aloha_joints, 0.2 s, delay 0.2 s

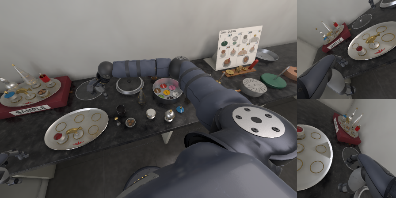R joints 74 29 -83 88 59 -55 31, 614 -41 114, -1 1 -100, 83 55 0, 66, tips 15 6 124, 24 87 126, 6 87 125, -10 40 66, -21 39 59. L joints -9 67 1 130 48 -67 32, 429 335 113, 0 1 -100, -99 13 1, 75, tips 15 -2 124, 24 -91 125, 7 -91 125, -10 -40 66, -21 -39 59. Torso joints 801. Base. Head -34 52. Camera 113 -42 605, 51 -35 -79, -56 -83 0
[-0.158, 1.171, 0.024, 2.276, 0.844, -1.165, 0.553, 0.78, 0.015, -0.002, 0.124, 0.024, -0.091, 0.125, 0.007, -0.091, 0.125, -0.010, -0.040, 0.066, -0.021, -0.039, 0.059, 1.296, 0.503, -1.455, 1.536, 1.026, -0.965, 0.542, 0.68, 0.015, 0.006, 0.124, 0.024, 0.087, 0.126, 0.006, 0.087, 0.125, -0.010, 0.040, 0.066, -0.021, 0.039, 0.059, 0.801, 0.000, 0.000, 0.000, -0.595, 0.906]

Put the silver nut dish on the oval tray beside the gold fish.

[0.285, 0.916, -0.366, 2.246, 0.749, -1.361, 0.476, 0.77, 0.015, -0.002, 0.124, 0.024, -0.091, 0.125, 0.007, -0.092, 0.125, -0.010, -0.040, 0.066, -0.022, -0.039, 0.059, 1.288, 0.730, -1.435, 1.575, 1.178, -0.897, 0.326, 0.68, 0.015, 0.006, 0.125, 0.024, 0.087, 0.126, 0.006, 0.087, 0.125, -0.010, 0.040, 0.066, -0.022, 0.039, 0.059, 0.799, 0.000, 0.000, 0.000, -0.595, 0.906]
